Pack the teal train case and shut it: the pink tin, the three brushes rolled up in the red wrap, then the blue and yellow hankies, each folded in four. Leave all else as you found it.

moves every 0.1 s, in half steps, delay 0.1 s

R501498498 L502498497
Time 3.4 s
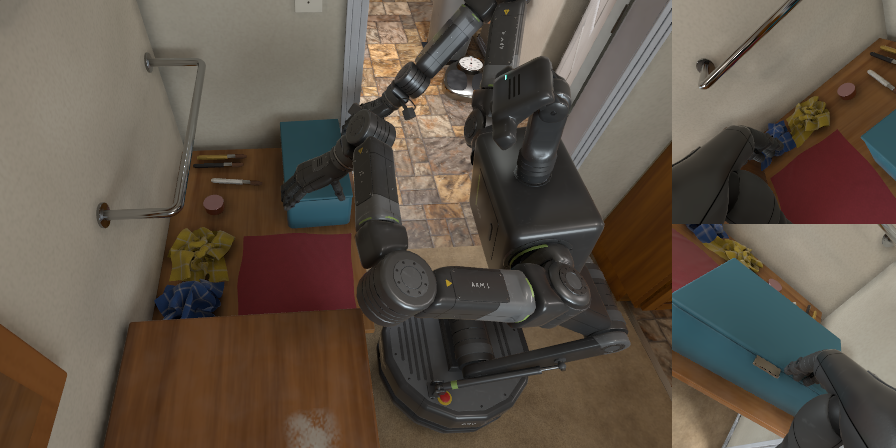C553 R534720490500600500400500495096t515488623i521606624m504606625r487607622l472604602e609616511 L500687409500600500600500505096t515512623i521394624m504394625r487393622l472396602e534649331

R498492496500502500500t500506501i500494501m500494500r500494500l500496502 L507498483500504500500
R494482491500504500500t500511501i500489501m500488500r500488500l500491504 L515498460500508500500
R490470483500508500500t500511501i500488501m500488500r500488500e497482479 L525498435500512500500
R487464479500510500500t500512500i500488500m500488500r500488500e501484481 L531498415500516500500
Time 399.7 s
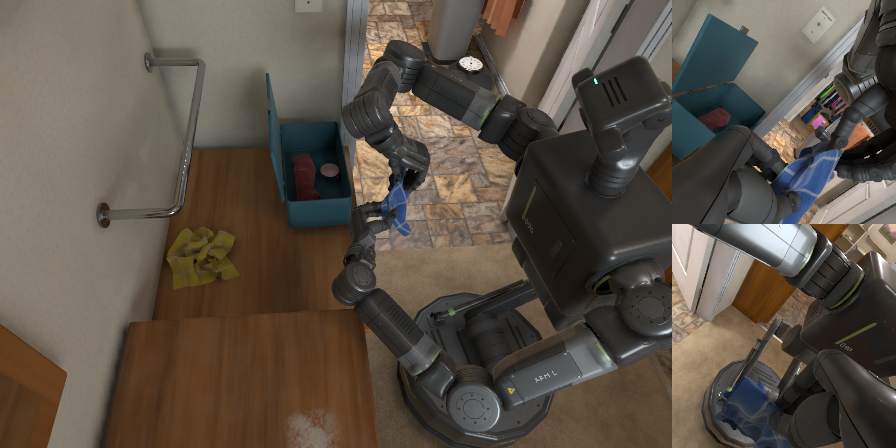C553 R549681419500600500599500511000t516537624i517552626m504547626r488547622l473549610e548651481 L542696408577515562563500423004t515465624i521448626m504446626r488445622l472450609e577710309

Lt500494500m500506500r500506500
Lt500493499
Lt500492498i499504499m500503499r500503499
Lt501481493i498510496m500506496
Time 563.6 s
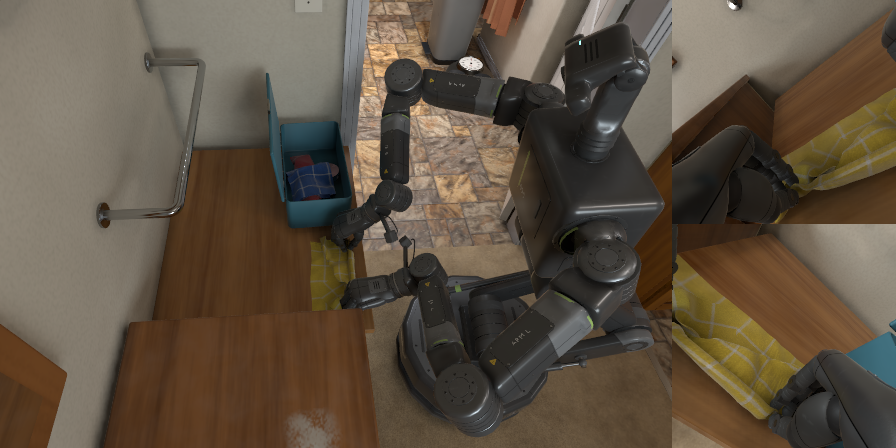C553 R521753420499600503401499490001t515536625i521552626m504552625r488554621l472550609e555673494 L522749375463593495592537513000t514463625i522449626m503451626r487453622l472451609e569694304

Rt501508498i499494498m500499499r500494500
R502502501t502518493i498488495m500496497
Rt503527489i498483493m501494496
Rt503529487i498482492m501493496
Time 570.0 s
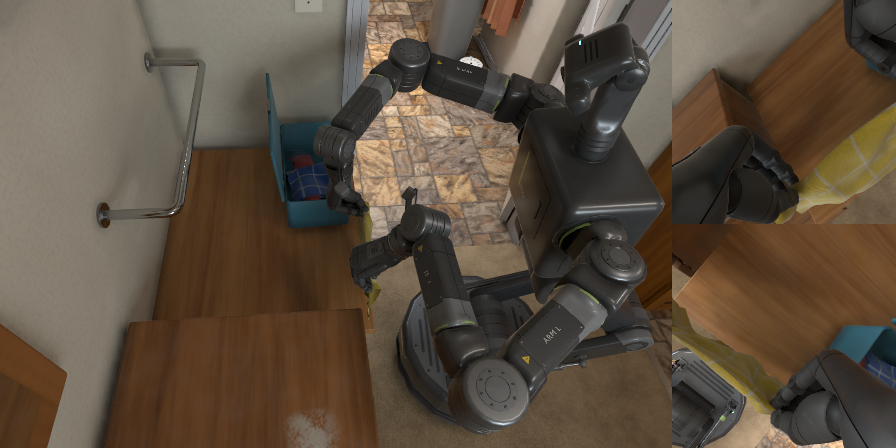C553 R528714421574567508433574493000t515541624i521552626m504549625r488547621l473549609e552654486 L531713376510599500599490500000t514463625i522449626m503451626r487453622l472451609e567667298

hold
hold
hold
hold
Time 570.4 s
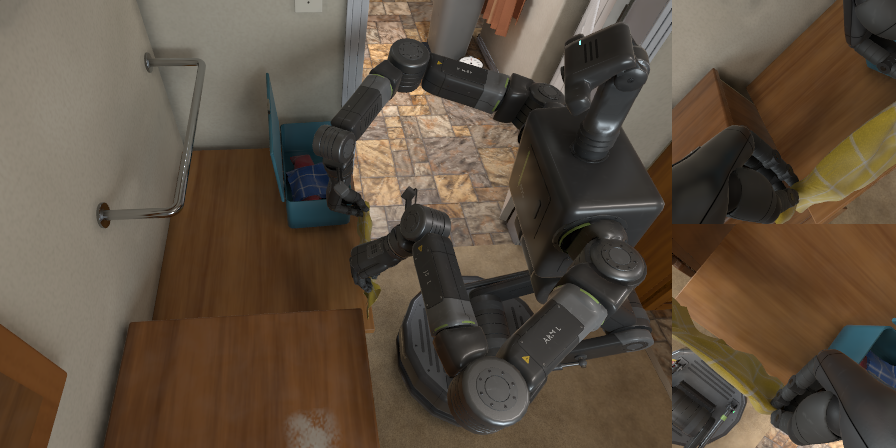C553 R528713421574567507433574493000t515541624i521552626m504549625r488547621l473549609e552654486 L531713376510599500599490500000t514463625i522449626m503451626r487453622l472451609e567667298

hold
hold
hold
hold
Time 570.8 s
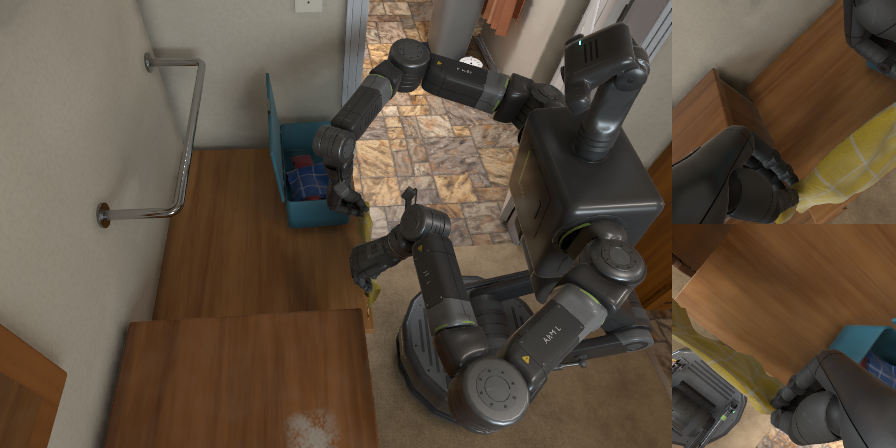C553 R528713421574567507433574493000t515541624i521552626m504549625r488547621l473549609e552654486 L531713376510599500599490500000t514463625i522449626m503451626r487453622l472451609e567667298

hold
R518504502500500507500 L516504501501500496500
R534510504498500513500 L529510503500500493500
R545512504499500519500 L541514504500500490500e501500498
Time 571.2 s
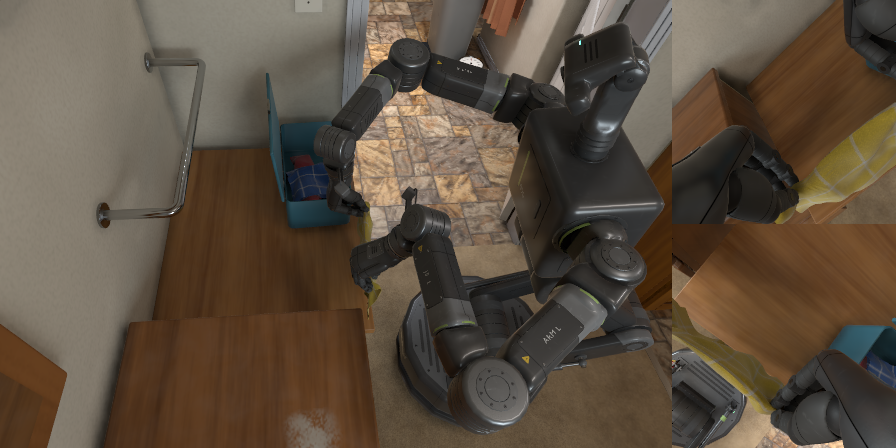C553 R529714421573568507432573493000t515541624i521552626m504549625r488547621l473549609e553654487 L532714376512599500599488500000t514463625i522449626m503451626r487453622l472451609e568667298

R548514504498500521500 L545516504501500488500
R547518503498498521500 L545518502501500488500
R544522503498500518500 L540524501501500491500
R535528502498500513500 L532530503
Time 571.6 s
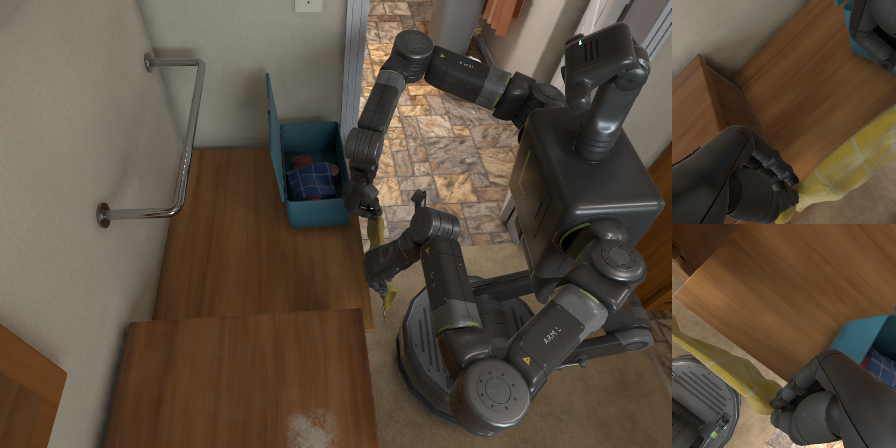C553 R538718422562578507422563492000t515541624i521552626m504549625r488547621l473549609e556653494 L541718376519598500598481500000t514463625i522449626m503451626r487453622l472451609e568668297

R528536502499500509500e504506512 L526536501
R522544503498500506500 L523544501
R519548504498500506500 L519548501
R516548501498500506500 L516550501
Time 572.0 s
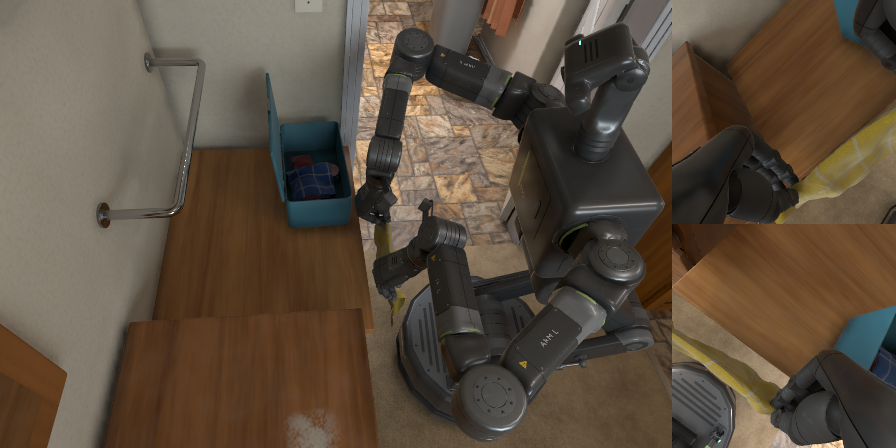C553 R544726422556583506418556491000t515541624i521552626m504549625r488547621l473549609e557655497 L546725376521598500598479500000t514463625i522449626m503451626r487453622l472451609e569673297

R513548502500500507500 L512548501
R506546502500500507500 L504548501499500502500e503522502
R502548501500500507500 L500546500499500504500e503520502
R497544501498500506500 L497546501500498507500e503522502
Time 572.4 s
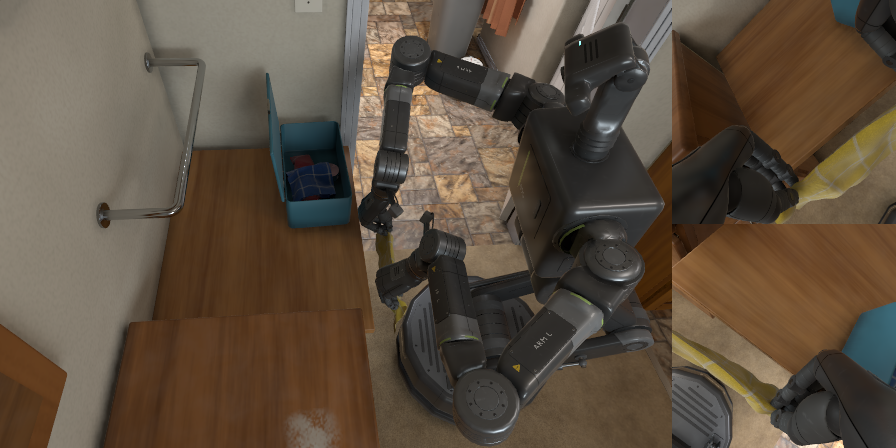C553 R546736423552585506415553491000t515541624i521552626m504549625r488547621l473549609e556660497 L549736376521598500598479500000t514463625i522449626m503451626r487453622l472451609e570678297

R496542499498500506500 L496542499500498507500
R493532500500500507500 L493532500500498507500
R490524500500500507500 L490522500500498507500
R484512502 L486512500500498507500
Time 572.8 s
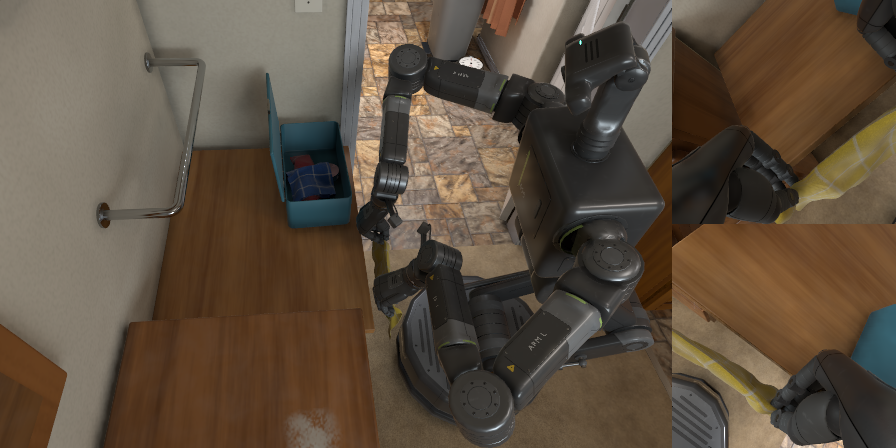C553 R545745422549587505413549491000t515541624i521552626m504549625r488547621l473549609e556665497 L547745376516599500599484501000t514463625i522449626m503451626r487453622l472451609e571683298

R480504501499500504500 L481504499501498506500
R472500498499500504500 L474500499501496503500
R468498497 L467498499501496503500
R462498499499500502500e495496489 L462498499
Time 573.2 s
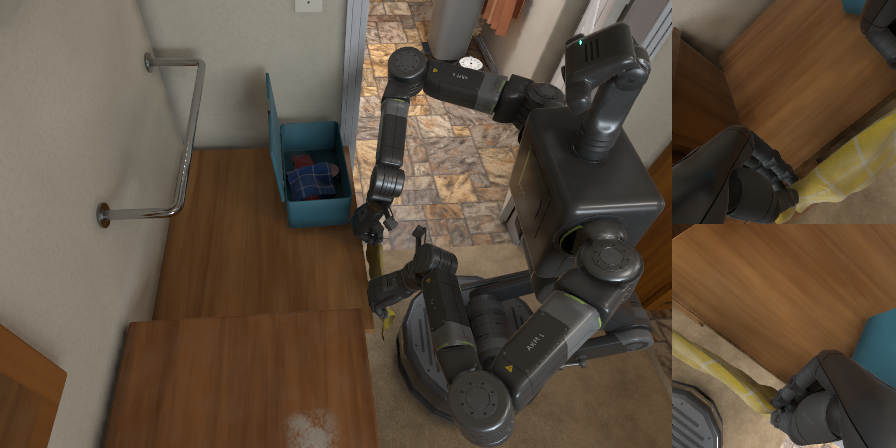C553 R540747422546589505412546491000t515541624i521552626m504549625r488547621l473549609e555666496 L543747376513599501599487503000t514463625i522449626m503451626r487453622l472451609e571684298

R460498499499500504500 L460498499501498503500
R460498499 L460498499
R462498499 L462498499499498504500
R465500498 L465498498e493492507
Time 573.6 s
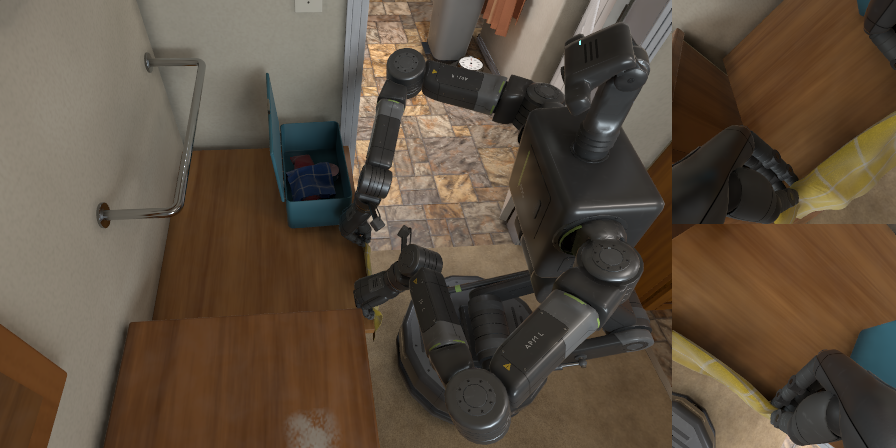C553 R532747422544590505411544490000t515541624i521552626m504549625r488547621l473549609e554666494 L534747376511599501599489504000t514463625i522449626m503451626r487453622l472451609e569684299

R468500497499500502500 L468498497
R470498499 L470498499
R471498500 L471498500
R472498498501502503500 L471498500
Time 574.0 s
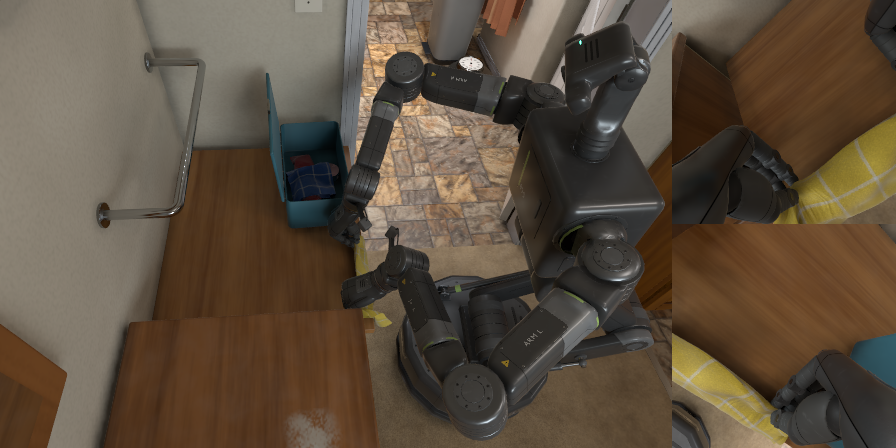C553 R524748421544590505411544490000t515540624i521552626m504549625r488547621l473549609e554667491 L527747375510599501599490505000t514463625i522449626m503451626r487453622l472451609e568683300

R472498498 L471498500501500503500
R471498500499500502500 L472498498
R471498500 L472498498
R471500500 L471498500
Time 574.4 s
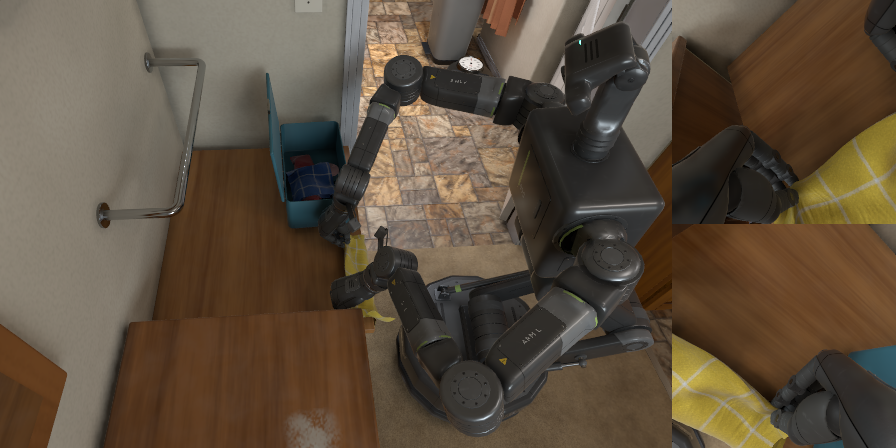C553 R518748421543590505410543491000t515540624i521552626m504549625r488547621l473549609e553668489 L521747375509600501599491505000t514463625i522449626m503451626r487453622l472451609e567683301

R471500500501500503500e494500481 L470500499499500502500
R468500500e494500481 L467500499
R464500500e493504478 L464500500
R461502497499500502500 L460500499501500503500
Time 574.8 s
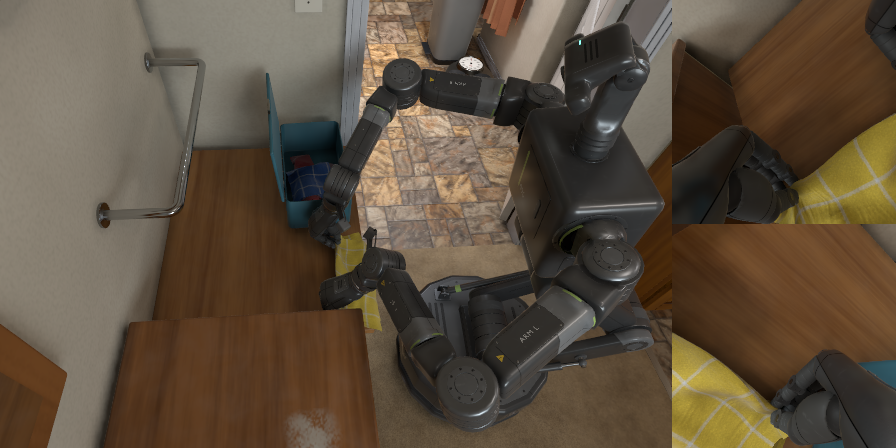C553 R511748421542591505410542491000t515540624i521552626m504549625r488547621l473549609e552668486 L514748374509600501600491505000t514463625i522449626m503451626r487453622l472451609e566683303

R459502496 L458502498e488494514
R460502499501500503500 L462502499
R464502500501500503500 L464500500499500502500
R471500500 L470500499
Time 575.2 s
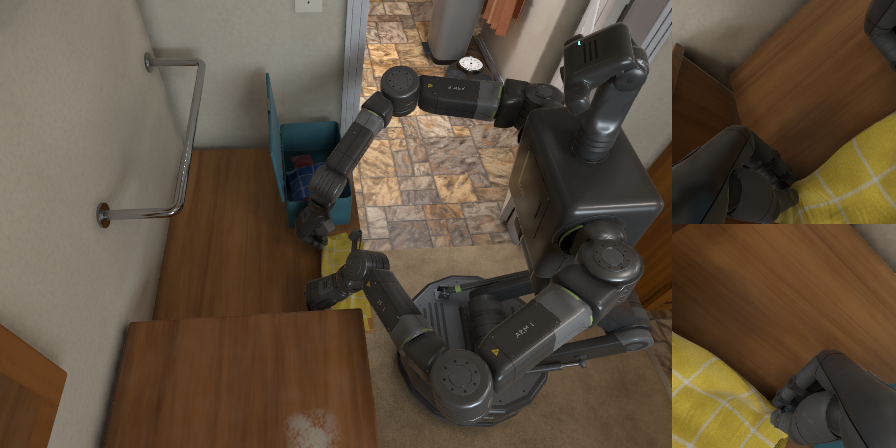C553 R503749420542591505410542490000t515540624i521552626m504549625r488547621l473549609e550670481 L505749374508600501600492505000t514463625i522449626m503451626r487453622l472451609e563682306

R478500500499500502500 L478500500501500503500
R488498499 L490500500
R497498501 L497498501
hold
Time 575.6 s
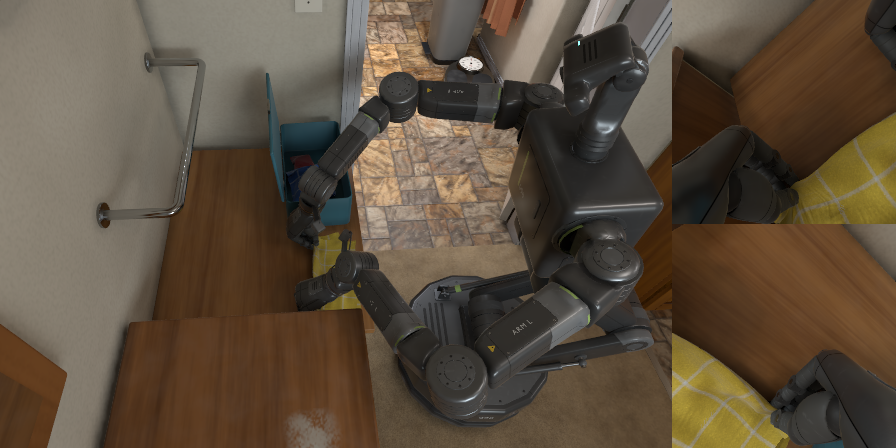C553 R498749420541591504409541490000t515540624i521552626m504549625r488547621l473549609e550672478 L500749374507600501600493505000t514463625i522449626m503451626r487453622l472451609e562682308

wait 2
Rt503526488r500501500
Rt502517492i499488495m500499498r499505501l499505500
Rt501501498i500504500m500509500r499514502l499511501
Rt500489500i500511499m500511500r500516500l499517501
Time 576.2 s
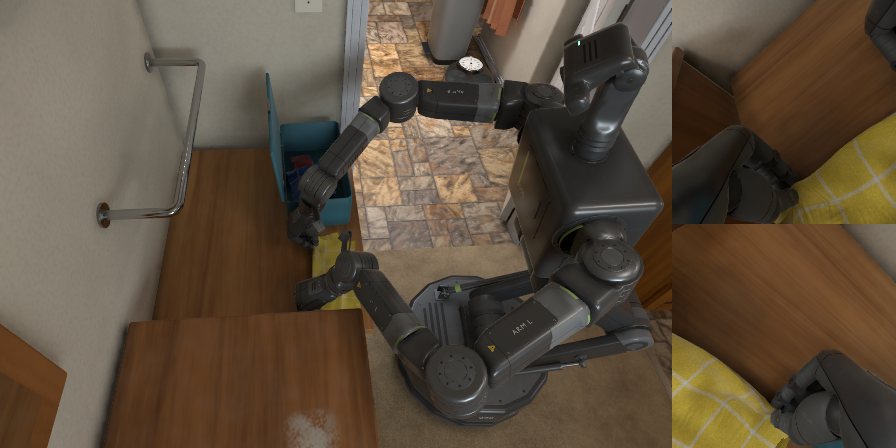C553 R498749420541591504409541490000t515540624i522552626m504550625r487549622l472551609e550672478 L500749374507600501600493505000t514463625i522449626m503451626r487453622l472451609e562682308

Rt500487501i499514500m500515501r501511500l500514500
Rt500487501i499512499r501508499l501508499
Rt500494500i500505499l501504499
Rt500499500i500500499
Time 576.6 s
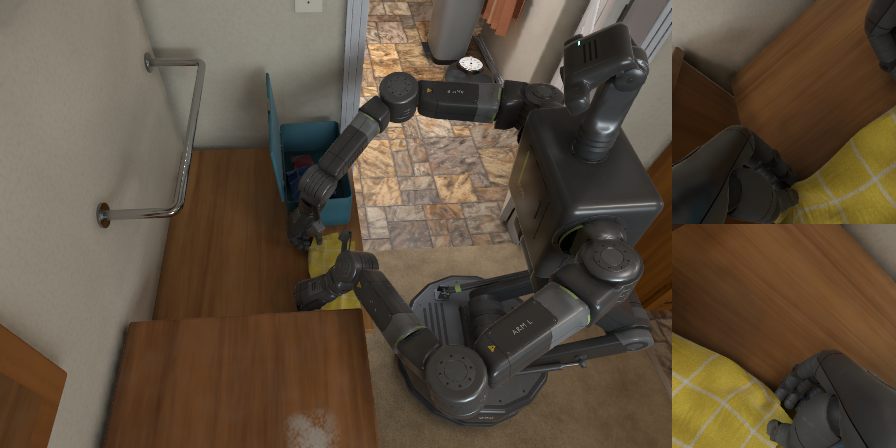C553 R498749420541591504409541490022t515528624i521566625m504565625r488564622l472566609e550672478 L500749374507600501600493505000t514463625i522449626m503451626r487453622l472451609e562682308

Ri500499500
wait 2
R502486501500498500500t500494500i500506500m500505500r500506500l500506500
R500472500499496502500
R500460500499494502500
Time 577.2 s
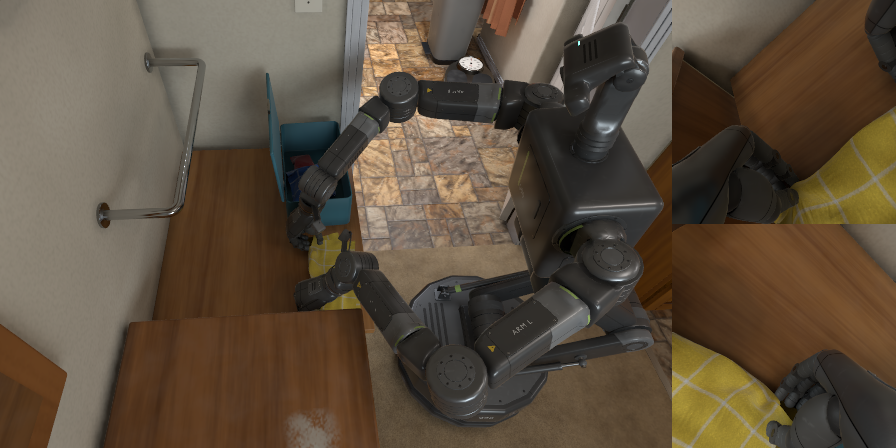C553 R498749420541591505409541490024t515527624i521566625m504567625r488567622l473569609e550671478 L500749374507600501600493505000t514463625i522449626m503451626r487453622l472451609e562682308

R500458500501492503500m500502500
R500460500501492503500
R500462500499490502500e501478503
R504468501499486502500
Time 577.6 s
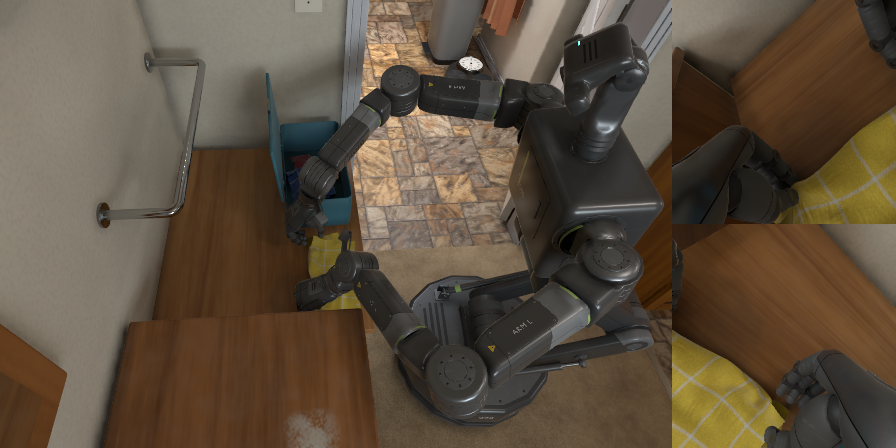C553 R497741420539592507409539485034t515522624i521571625m504571625r488572622l472574609e550667480 L500749374507600501600493505000t514463625i522449626m503451626r487453622l472451609e562682308

R506474502498480503500
R511478502498474506500
R513478502498468506500
R518480502497464505500
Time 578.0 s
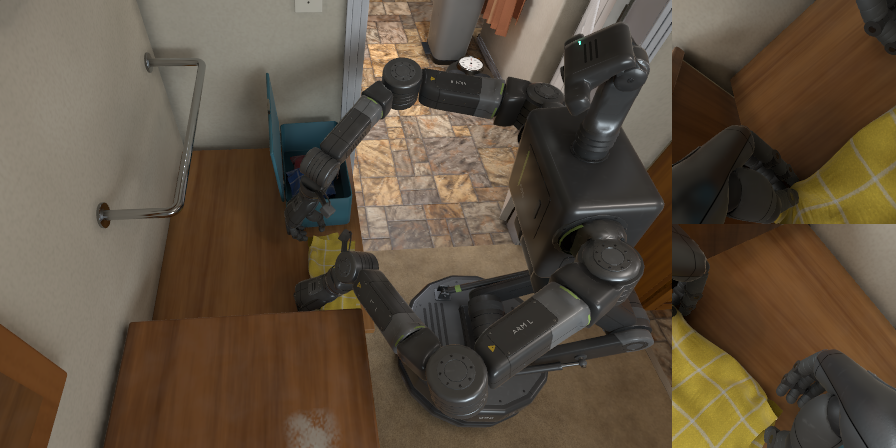C553 R498736420535593511411537472034t515522624i521571625m504571625r488572622l472574609e551664483 L500749374507600501600493505000t514463625i522449626m503451626r487453622l472451609e562682308

R521482502497462505500
R521486502497464505500
R522490500496464507500
R524496500496466507500e509500526
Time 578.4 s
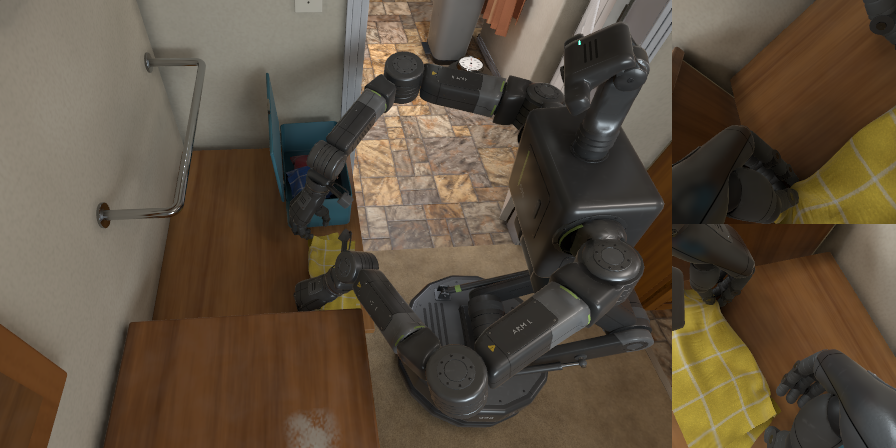C553 R501732420528594517420533449034t515522624i521571625m504571625r488572622l472574609e552664488 L500749374507600501600493505000t514463625i522449626m503451626r487453622l472451609e562682308

R529498500496466507500e507500522
R530498501493468507500e511504530
R533498501488468507500
R536500500488468507500
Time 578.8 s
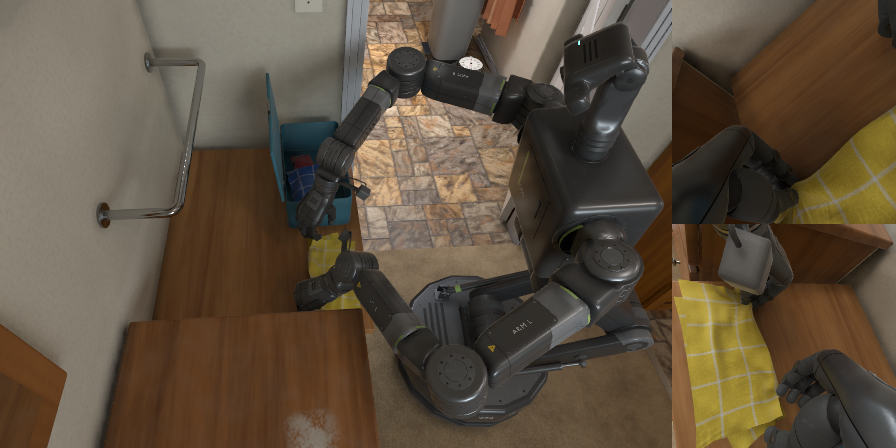C553 R506732420518596519434527430034t515522624i521571625m504571625r488572622l472574609e554664493 L500749374507600501600493505000t514463625i522449626m503451626r487453622l472451609e562682308

R539502500488466507500
R537502499490468508500
R534504499490468508500
R536510498490468508500
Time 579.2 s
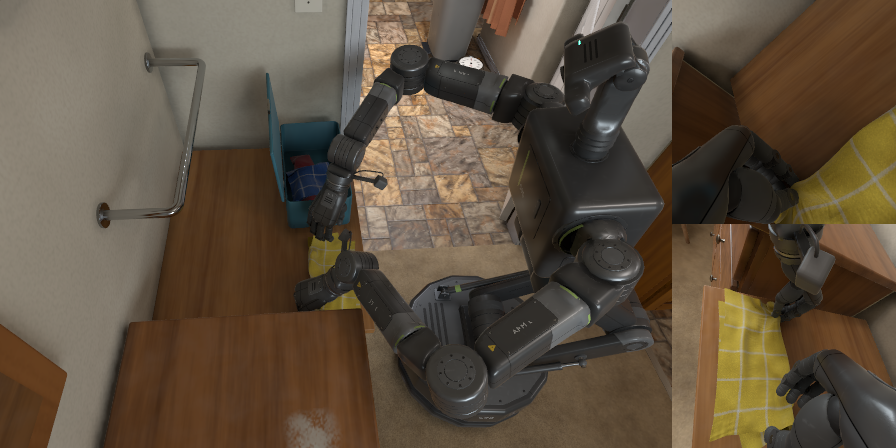C553 R513733420509599515451517415034t515522624i521571625m504571625r488572622l472574609e558667501 L500749374507600501600493505000t514463625i522449626m503451626r487453622l472451609e562682308

R536516498489466509500
R537522496489466509500
R537526496489468509500e514524519
R531526497492472509500e512520515
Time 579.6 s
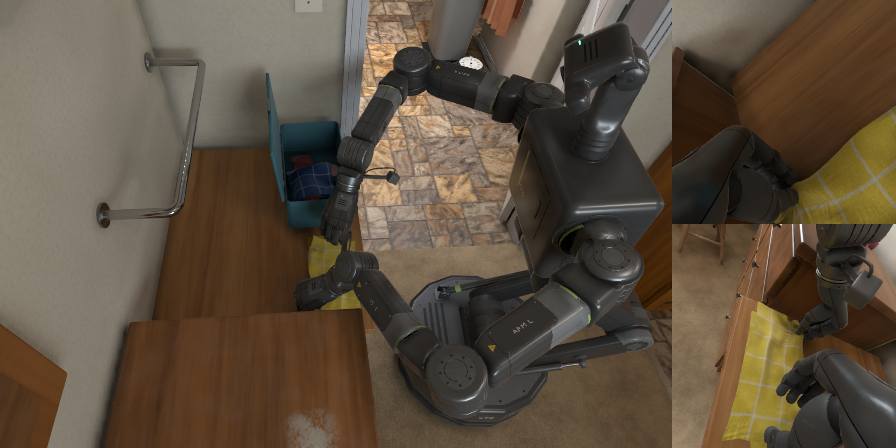C553 R519736419499600508472508404034t515522624i521571625m504571625r488572622l472574609e561672506 L500749374507600501600493505000t514463625i522449626m503451626r487453622l472451609e562682308

R525520495493478507500e509516511
R514510497495488504500e505514503
hold
hold
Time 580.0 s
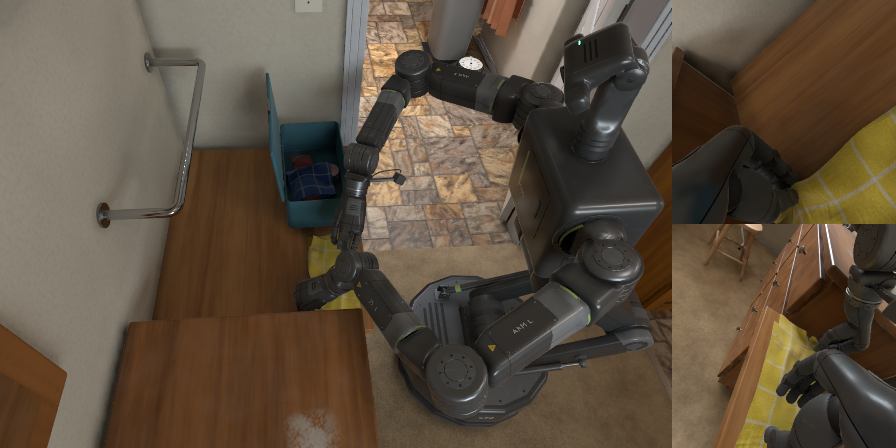C553 R524741418493600503487502401034t515522624i521571625m504571625r488572622l472574609e563675508 L500749374507600501600493505000t514463625i522449626m503451626r487453622l472451609e562682308

R503500499500500500500t500501500i500498500m500499500r500498500l500499500
R503504499501498503500t501505499i500499500
R503508502499496504500t500501500
R503510502498496506500
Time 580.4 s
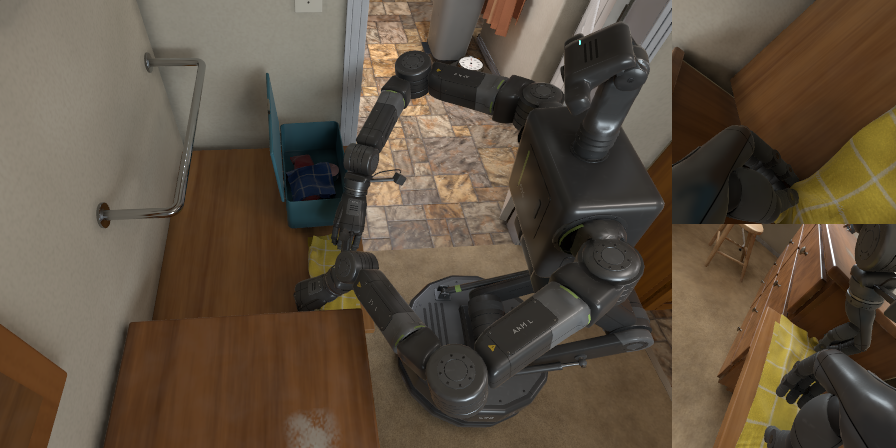C553 R524741418493600502488502401032t515524624i521570625m504571625r488571622l472573609e563676508 L500749374507600501600493505000t514463625i522449626m503451626r487453622l472451609e562682308

R503510502498496506500l500499500
R504508501498496506500i500499500
R502508501498496506500
R503510502498496506500
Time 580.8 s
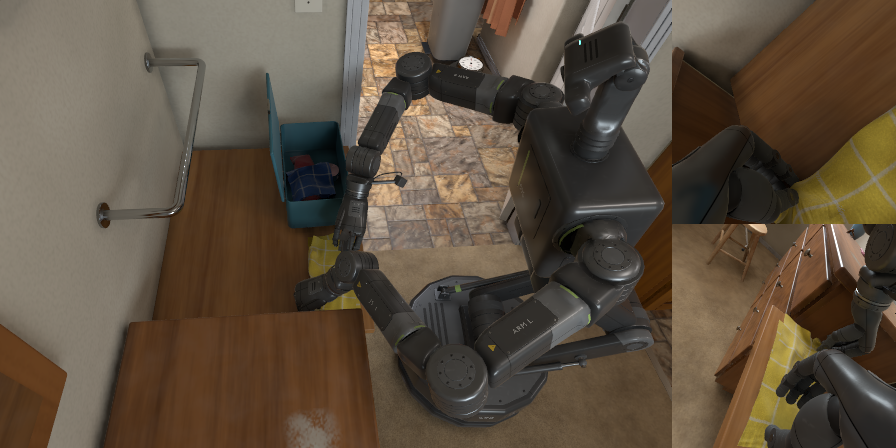C553 R524743418489599501491500400032t515524624i521570625m504570625r488570622l472572609e564677509 L500749374507600501600493505000t514463625i522449626m503451626r487453622l472451609e562682308

R503512502499496504500
R502510501498496503500
R502510501
R502510501499498502500
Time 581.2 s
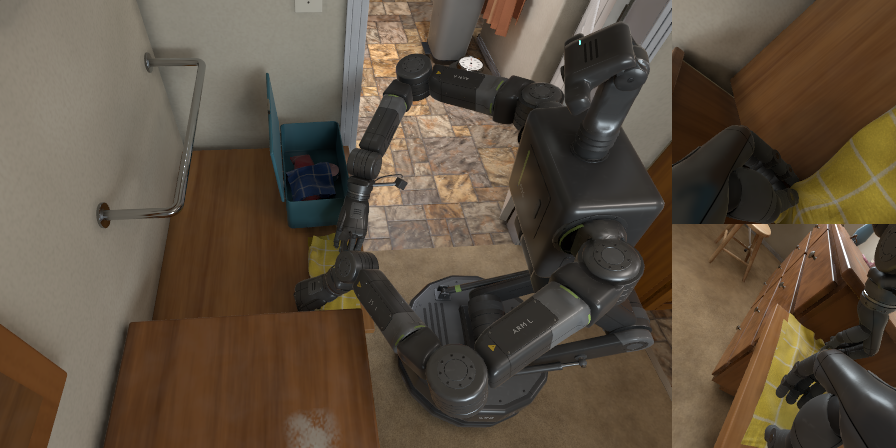C553 R524746419485599500494499400031t515524624i521569625m504570625r488570622l472572609e565679510 L500749374507600501600493505000t514463625i522449626m503451626r487453622l472451609e562682308

R502510501
R502510501
R502510501
R503510499
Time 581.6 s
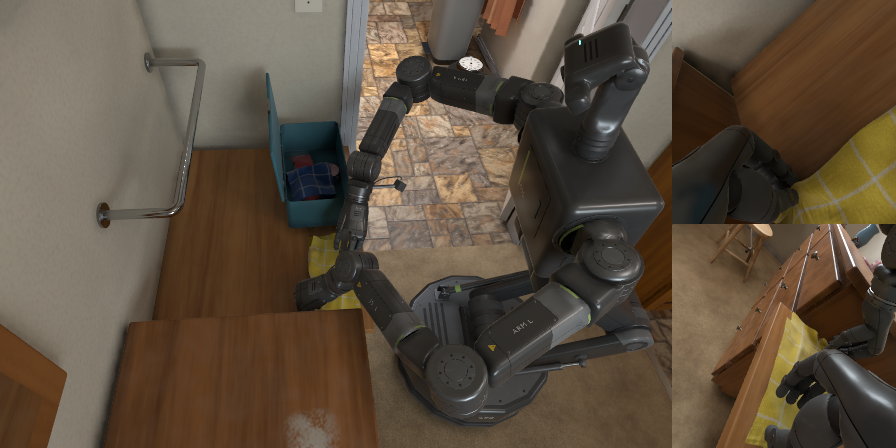C553 R524749419485599499495498400031t515524624i521569625m504570625r488570622l472572609e565681510 L500749374507600501600493505000t514463625i522449626m503451626r487453622l472451609e562682308

R503510499
R503510499
R502508501
R502506501
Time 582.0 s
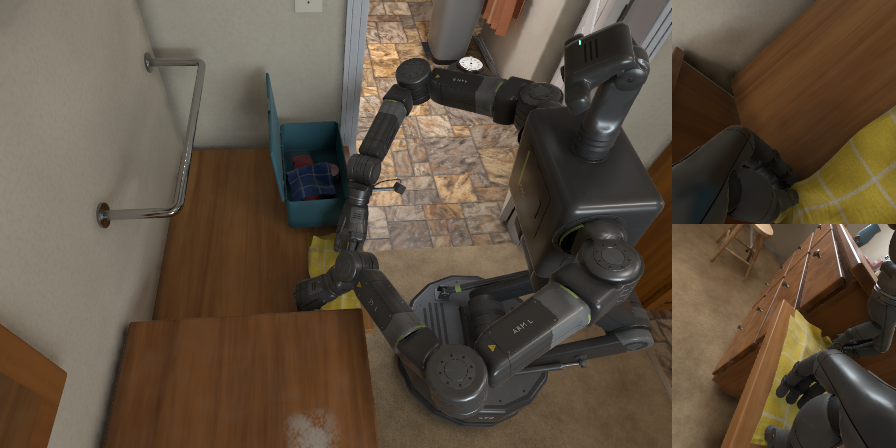C553 R524751419485599499495498400031t515524624i521569625m504570625r488570622l472572609e565682510 L500749374507600501600493505000t514463625i522449626m503451626r487453622l472451609e562682308

hold
hold
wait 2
R500500500
R500502500
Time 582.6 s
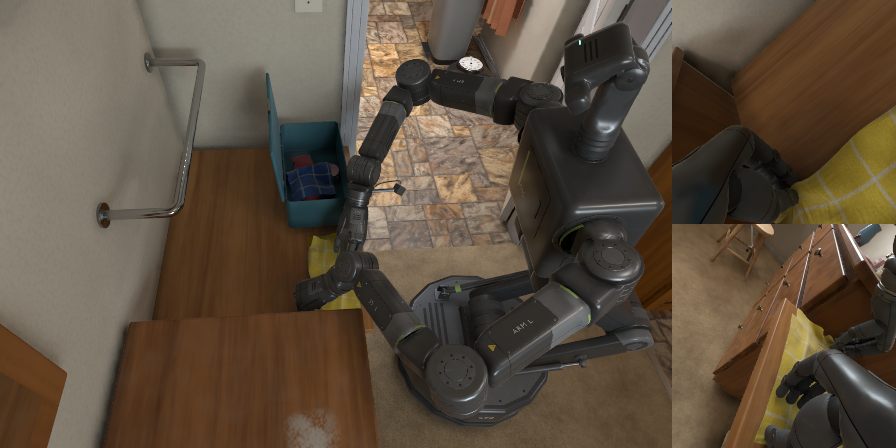C553 R524752419485599499495498400031t515524624i521569625m504570625r488570622l472572609e565683510 L500749374507600501600493505000t514463625i522449626m503451626r487453622l472451609e562682308

R503504499
R503504499
hold
hold
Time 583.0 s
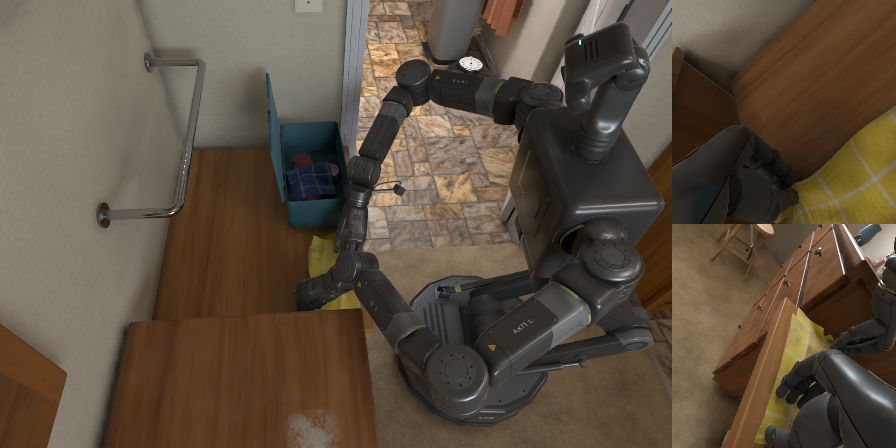C553 R524753419484599499495498400032t514523624i521569625m504570625r488570622l472572609e565683509 L500749374507600501600493505000t514463625i522449626m503451626r487453622l472451609e562682308

Rt501501500
hold
R502504501i501501501
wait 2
Rt500505500i500496500m500495500r500495500l500495500
Ri500495500
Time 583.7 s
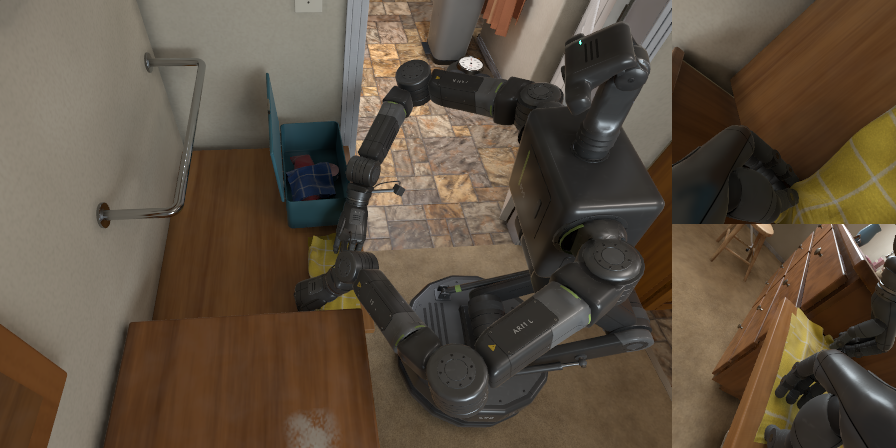C553 R524753419484599499495498400031t515524624i521569626m504570625r488570622l472572609e565683509 L500749374507600501600493505000t514463625i522449626m503451626r487453622l472451609e562682308

R503502502t500505500i500494500m500494500r500495500l500495500
R503502502t500505500i500494500m500494500r500495500l500495500
Rt500504500i500494500m500495500r500495500l500495500
R502502501502500501500t500504500i500494500m500494500r500495500l500495500
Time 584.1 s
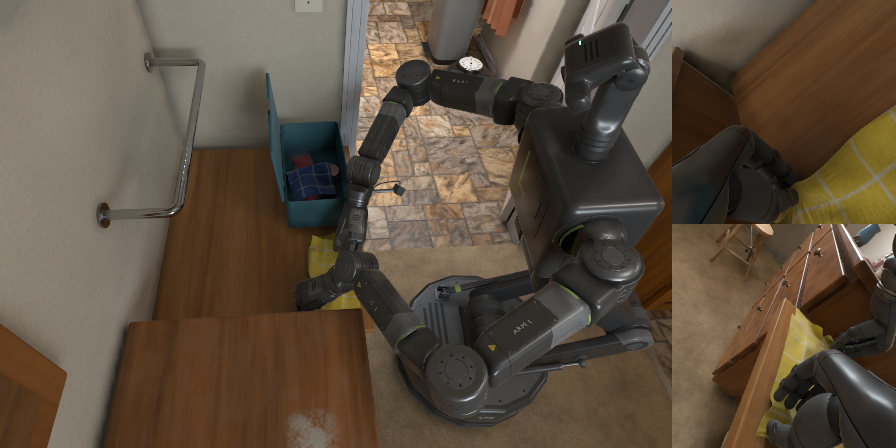C553 R524752419485599498495498400018t515530624i521563626m504563626r488563622l472565609e565683509 L500749374507600501600493505000t514463625i522449626m503451626r487453622l472451609e562682308

Rt500504500i500493500m500494500r500495500l500495500
Rt500504500i500493500m500494500r500495500l500494500
Rt500504500i500493500m500494500r500495500l500494500
Rt500505500i500492499m500494500r500495500l500494500
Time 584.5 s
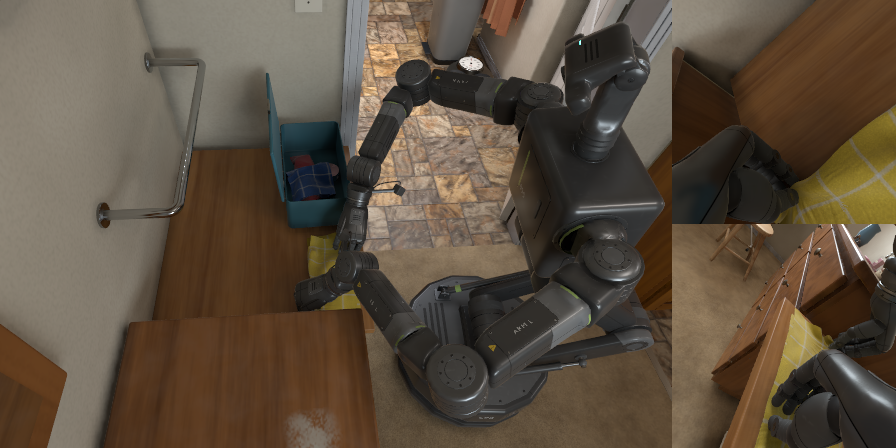C553 R524752419484599499495498400006t515535624i521556626m504556626r488557622l472558609e565683509 L500749374507600501600493505000t514463625i522449626m503451626r487453622l472451609e562682308

Rt500505500i500492498m500494499r500495500l501494500
Rt500505500i500493498m500494499r500495500l501494500
Rt500505500r500495500l501495500
Rt500506500m500497500r500495500
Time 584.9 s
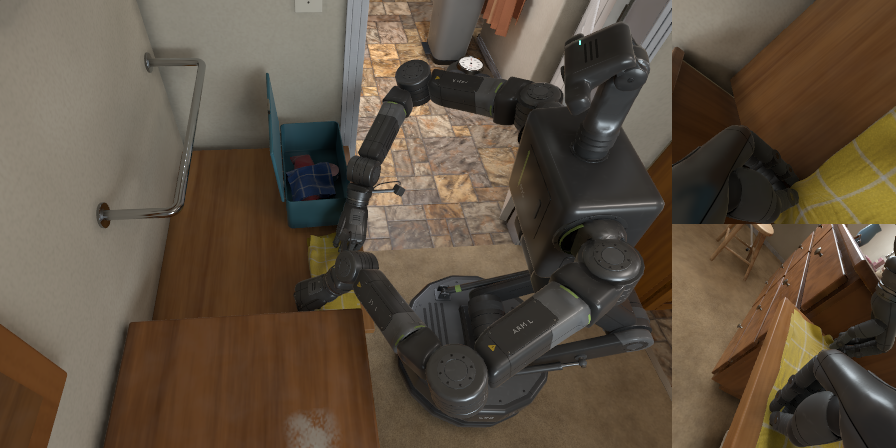C553 R524753419484599499495498400000t515539625i521549625m504548625r488551622l473551610e565683509 L500749374507600501600493505000t514463625i522449626m503451626r487453622l472451609e562682308

Rt500507499
Rt500507499
Rt501512496i499494498m501497499
Rt502521491i498488495m501494497
Rt504528486i497484493m501492495
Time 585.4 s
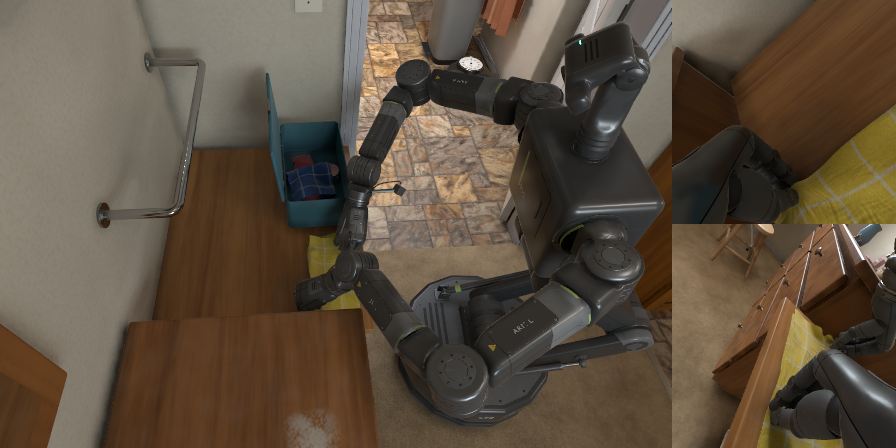C553 R524753419484599499495498400000t515542625i522550626m504548626r488547622l473549609e565683509 L500749374507600501600493505000t514463625i522449626m503451626r487453622l472451609e562682308

hold
Rt504525488m501492496
Ri495487494
hold
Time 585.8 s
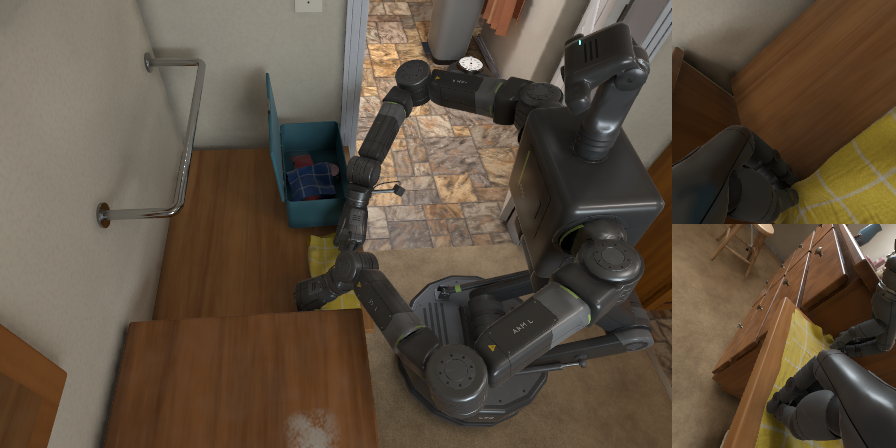C553 R524753419484599499495498400000t515549623i525547625m504547625r488547622l473549609e565683509 L500749374507600501600493505000t514463625i522449626m503451626r487453622l472451609e562682308

Rt503520490
Ri498486494
hold
hold
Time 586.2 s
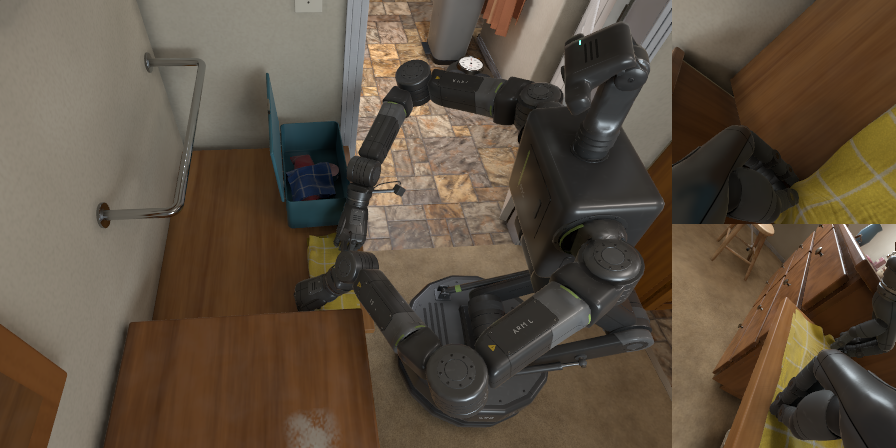C553 R524753419484599499495498400000t513548622i521548625m504548626r488547622l473549609e565683509 L500749374507600501600493505000t514463625i522449626m503451626r487453622l472451609e562682308

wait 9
R502494501
R502492501
R501486498
R500484500
R496478499504498498500
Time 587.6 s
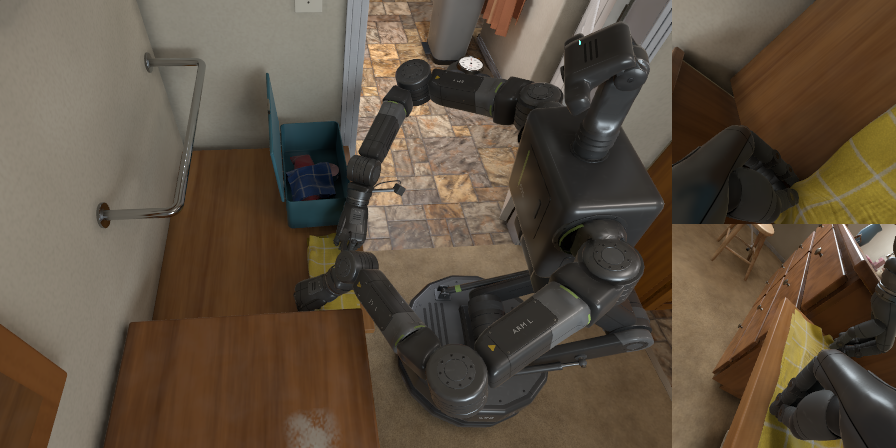C553 R524752419484599499495498400000t513548622i521547625m504548626r488547622l473549609e565682510 L500749374507600501600493505000t514463625i522449626m503451626r487453622l472451609e562682308

R491472499506496495500
R488470497509494494500
R489476498510494492500t502495502i501503501m500503500r500504500l500504500
R496484499t501494501i501504501
